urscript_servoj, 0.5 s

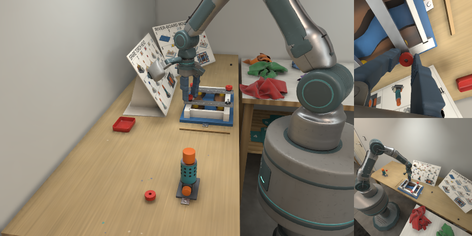R joints 35 33 107 0 41 11, 463 -300 79, -1 1 -100, 72 70 0, 30. Torso joints 165. Base. Camera 355 831 598, 12 -87 -48, -99 -13 0
servoj([0.6069, 0.5780, 1.8601, 0.0033, 0.7145, 0.1908])
rq_move(169)
set_torso([0.165])
set_base([0.000, 0.000, 0.0000])

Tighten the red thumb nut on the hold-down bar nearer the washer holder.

servoj([0.6268, 0.5999, 1.8200, -0.0047, 0.7272, 1.3641])
rq_move(255)
set_base([0.000, 0.000, 0.0001])
